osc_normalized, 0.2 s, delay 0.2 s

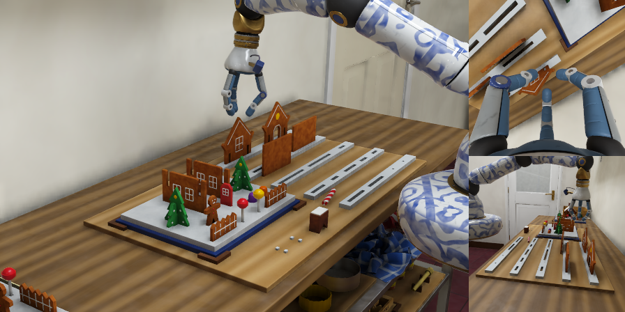R 605 -255 951, 8 12 -99, 100 3 8, 35, tips 0 -26 147, 22 13 147, -22 13 146. Camera 314 1274 1397, 18 -92 -34, -98 -20 1

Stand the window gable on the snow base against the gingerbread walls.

[0.026, -0.126, -0.028, 0.033, -0.011, -0.214, 0.50, 0.000, 0.000, 0.000, 0.000, 0.000, 0.000, 0.000, 0.000, 0.000]
